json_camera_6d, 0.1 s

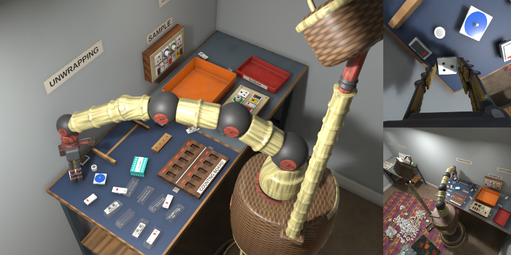R -485 183 1757, -10 69 72, 36 70 -62, 56. Base. Camera 1474, 0 -66 -75
{"arm": {"position": [-0.485, 0.183, 1.757], "rotation": [0.929, -0.192, 0.315, 0.356, 0.697, -0.622], "gripper": 0.056}, "base": [0.000, 0.000, 0.000]}

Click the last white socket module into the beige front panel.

{"arm": {"position": [-0.485, 0.182, 1.756], "rotation": [0.929, -0.192, 0.315, 0.355, 0.698, -0.622], "gripper": 0.016}, "base": [0.000, 0.000, 0.000]}
